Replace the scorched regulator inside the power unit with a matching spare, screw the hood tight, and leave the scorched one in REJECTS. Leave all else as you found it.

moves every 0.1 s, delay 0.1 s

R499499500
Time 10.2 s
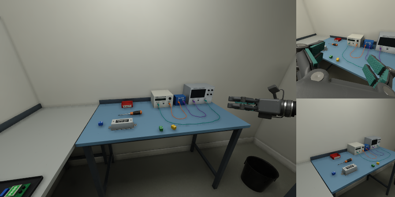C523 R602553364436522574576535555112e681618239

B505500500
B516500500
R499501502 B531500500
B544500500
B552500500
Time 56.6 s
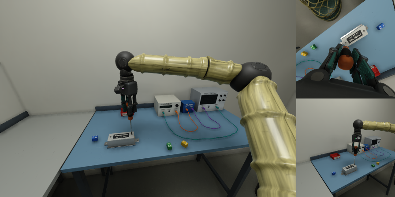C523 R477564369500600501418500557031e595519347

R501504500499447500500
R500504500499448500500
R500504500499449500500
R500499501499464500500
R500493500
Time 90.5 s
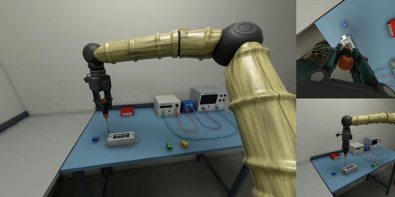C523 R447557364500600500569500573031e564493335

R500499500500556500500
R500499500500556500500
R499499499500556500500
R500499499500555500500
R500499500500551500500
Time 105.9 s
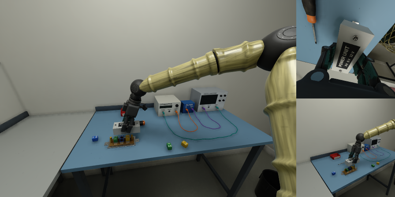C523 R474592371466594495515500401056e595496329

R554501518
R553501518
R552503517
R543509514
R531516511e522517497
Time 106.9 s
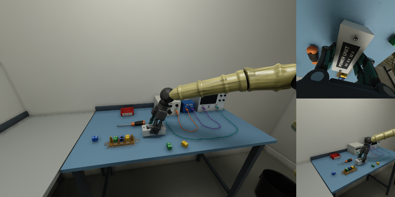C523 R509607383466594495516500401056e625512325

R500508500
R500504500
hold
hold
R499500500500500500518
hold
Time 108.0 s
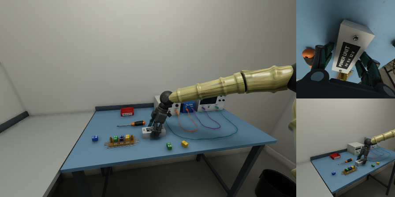C523 R509611383466594495515500401074e624513327

R500477499
R498474498501496499500
R494476498503491498497
R487481497507479495500
R482485494511467492497
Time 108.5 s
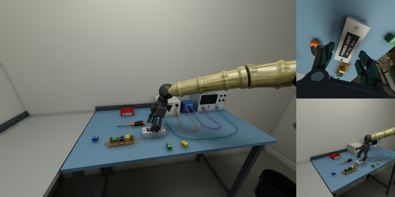C523 R507599382469595495526504404071e624510324

R477491493512460490500
R476495492511456490497
R476498492509456490500
R477499493507457489497
R477498493505457489500
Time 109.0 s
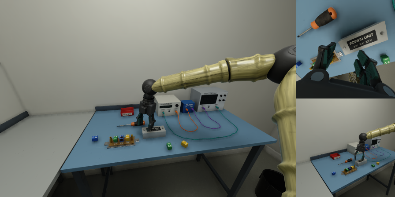C523 R495596378490599498588508452062e609506331

R477498492503456489500e467502518
R478498493501456489500e466503518
R478499493499457488495e464502516
R477498492497458488500
R477497492495458488497
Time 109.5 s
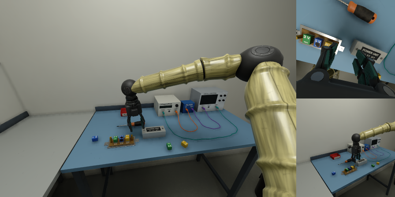C523 R483595374512599502593488534057e590507340

R478498492493458488500
R477498493492458487500
R477498493490458487500
R477498492488459487495
R480498493487462487500
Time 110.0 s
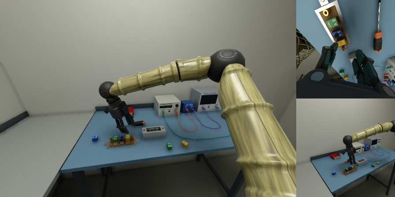C523 R471593370533594505536483592051e569509347

R481498494487466488500
R485499495490475491500e473501501
R490499496492483494500e478492494
R496498498496491497500e487491493
hold
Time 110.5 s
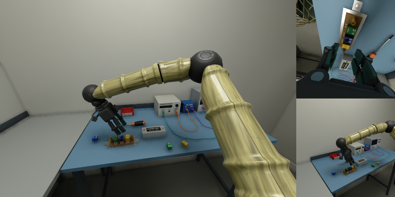C523 R463592368546588507486500599049e552510349

R500501500
hold
hold
hold
R501509500500500500497
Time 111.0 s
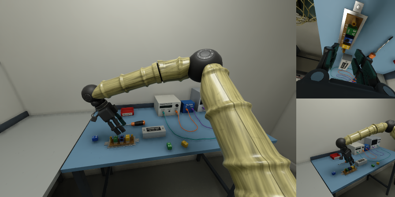C523 R463593368546588507485500599049e551509348

R501519501500500500496
R501524501
R500523500500499500500
R500520500
R500516500
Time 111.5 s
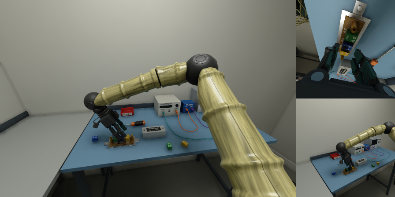C523 R463603368546588507484500599045e550513350

R500509500
hold
hold
R500500500500500500460
R500500500500500500460
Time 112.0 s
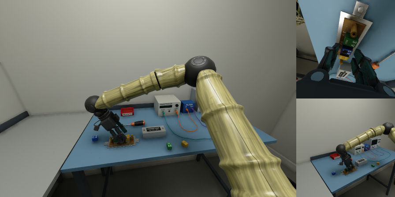C523 R463606368546588507484500599045e549514352

R500500500500500500460
hold
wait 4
R499497501
R499494501
R499490501
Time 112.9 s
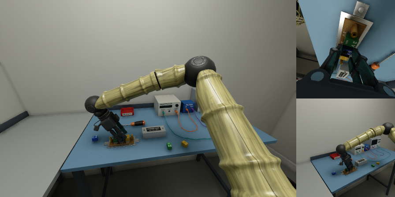C523 R463606368546588507484500599029e549515351

R499487501
R499484500
R500488500
R500480501
R500471502
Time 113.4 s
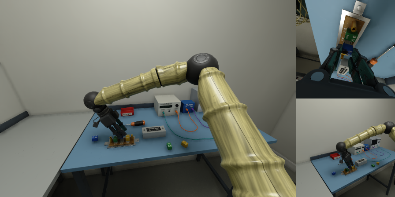C523 R463600368546588507484500599029e550512350

R499471511
R497478524
R496488542e487496497
R495496554e481499498
R494499558e480508504
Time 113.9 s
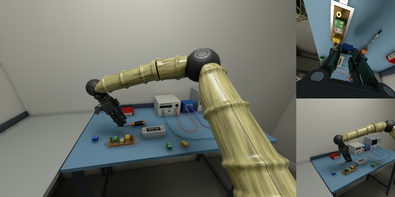C523 R462589382546588506485501599029e549508347

R494500560
R495500561501499500500
R495500559
R494500559
R494500560
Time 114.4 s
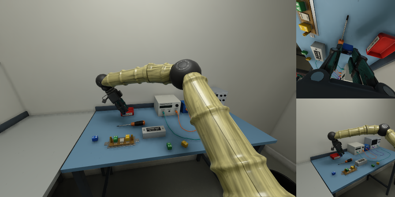C523 R458588415546589506484501599029e537517352

R495501560
R495501559502498499500
R495506552
R495512540
R497516524
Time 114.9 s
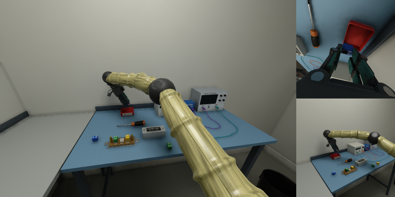C523 R455590445546588507483501599029e517536356

R499516510
R500510503
R500503500
hold
hold
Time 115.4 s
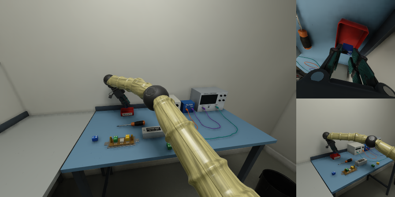C523 R455595449547588508483500598029e510544357

R500510501
R500520501
R500526501
R500524500
R500518500500500501500
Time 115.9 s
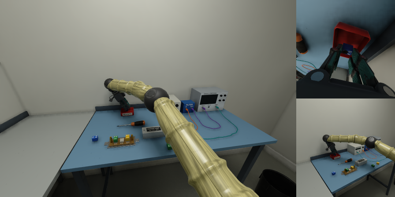C523 R455604450547588508483500598029e511547358

R500512500
R500506500
hold
hold
R500500500500500500512
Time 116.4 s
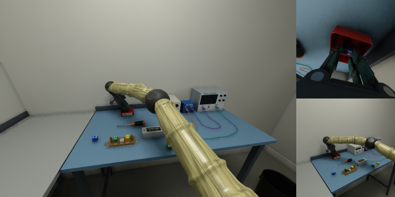C523 R455608450546588508483500598029e512549359

hold
hold
hold
hold
hold
R500488499
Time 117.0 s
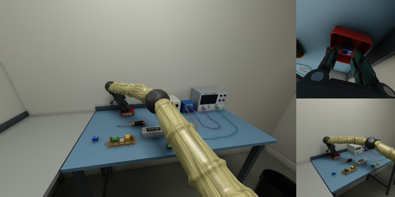C523 R455608450546588508483500598041e512549359

R499476499
R498467495500502500500
R495468488500505501500
R489476475501512504500
R484488460502519505500
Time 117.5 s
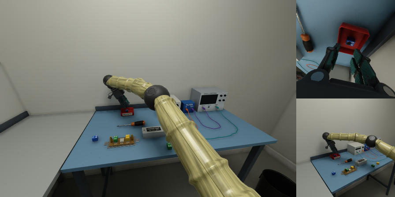C523 R453595446545589506489499599041e511543357

R480495451501523505500e514478496
R477498448500525505500
R477497447500526505500
R477498446499527504500
R477498446498527503500
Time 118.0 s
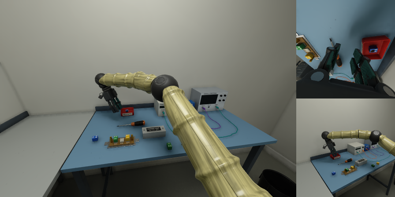C523 R442592419536593490533497594041e519532355

R477499446497527502500
R477498446497526501500
R477498445497526500500
R476498444496527499500e503487494
R477499447495527498503e501487493
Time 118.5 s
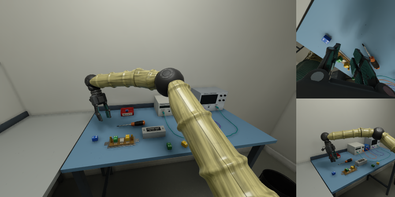C523 R430591389525593472574501568041e523525353

R480505453495525497500
R485510464495522497508
R491513478495517498500
R496513491497511499500
R498509498
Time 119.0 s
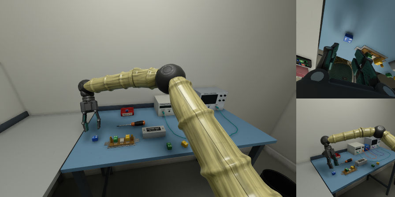C523 R422595370516589457594500534050e523521351

R499504500499502500500
hold
R501500500
hold
hold
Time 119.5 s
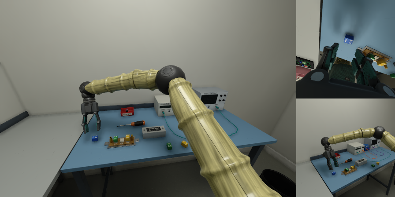C523 R422597370515588455595500531050e523523352

R500508499500500500497e503510506
R500517499500500500496e505520512
R500522500e504519511
R500521500
R500518499
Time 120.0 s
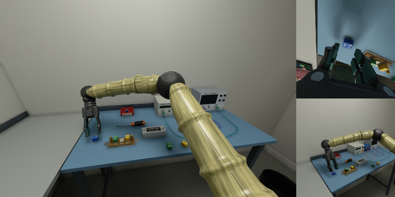C523 R422604369515588455595500531046e525529355

R500515499
R500509500
hold
hold
R500500500500500500460
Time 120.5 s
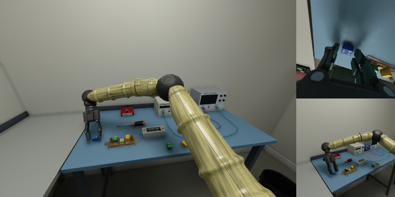C523 R422609369514588455595500531046e525532357

R500500500500500500460
R500500500500500500460
hold
hold
hold
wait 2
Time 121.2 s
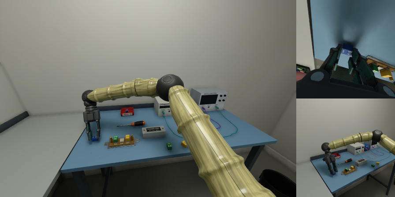C523 R422609369514588455595500531029e525532357

R500487499
R500473499
R502465499501498500500
R505465500501495501500
R515471500503485503500
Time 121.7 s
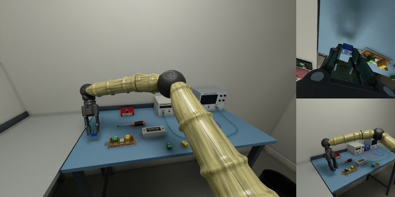C523 R423598369515589457594500533029e526527355

R527480499505474504500
R536488498505466504500
R539496497505461502500
R541499498504459500500
R541499498502459498500
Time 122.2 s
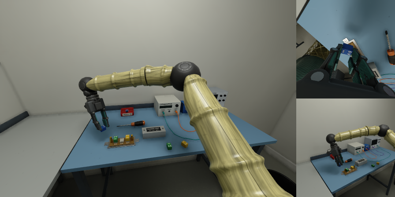C523 R440590369529593478561501580029e538519353

R541499498500459495500e524487494
R539500499499460493500e519478487
R533503498499466493500e516483490
R525509498499475493500e509487492
R516518500499485495500e500488492
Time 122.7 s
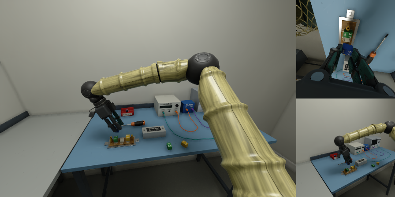C523 R460591368544590504495499600029e550512350

R506521500499493498500e495495496
R501522499e495504503
R501522500
R501513501500500500500
R500504500
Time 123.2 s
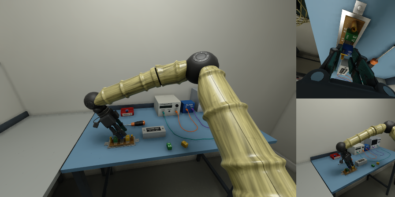C523 R463603368546588507485500599029e549511349

R499499499
hold
hold
R500503500
R500505499
R500506499
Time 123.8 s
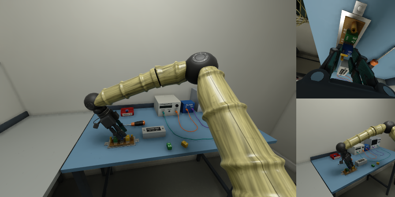C523 R463603368546588507484500599029e549511350

R500505499
R500504500
R500504500
R500504500
R500505500
